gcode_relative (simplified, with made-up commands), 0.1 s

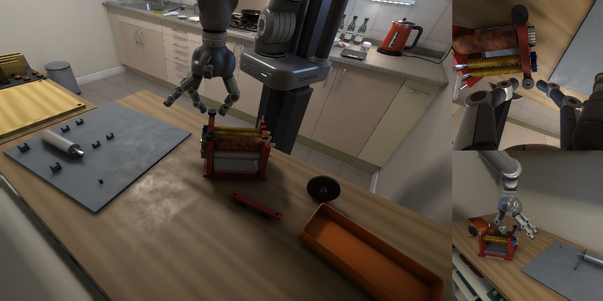R 452 196 164, 0 0 -100, 74 -67 0, 35, tips 0 -30 176, 30 125 156, 0 28 178, -30 125 157. Base. Camera 745 682 480, -45 -62 -65, -84 54 7

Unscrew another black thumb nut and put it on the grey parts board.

G91 G1 X0.4 Y-0.6 Z0.0 A0.0 B0.0 C-10.8 S34.7
